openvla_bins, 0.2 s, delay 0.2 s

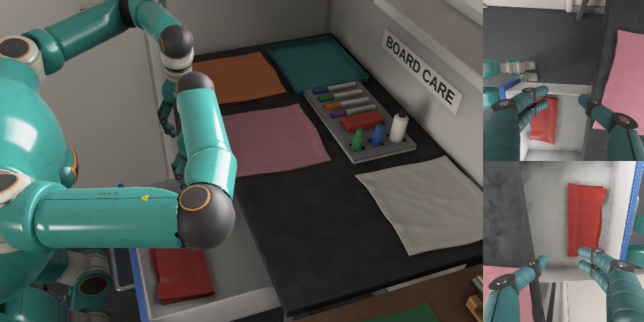R -87 41 1043, 0 73 68, -95 21 -23, 44, tips 0 -31 145, 12 30 147, -12 30 147. L -142 -85 1179, 0 74 68, 95 -20 22, 45, tips 0 31 146, 12 -31 147, -12 -31 147. Base. Camera 1622, -1 -73 -68

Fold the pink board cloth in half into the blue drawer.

128 128 128 128 128 128 91 128 128 128 128 128 128 128 128 128 128 128 128 128 128 128 90 128 128 128 128 128 128 128 128 128 128 130 128
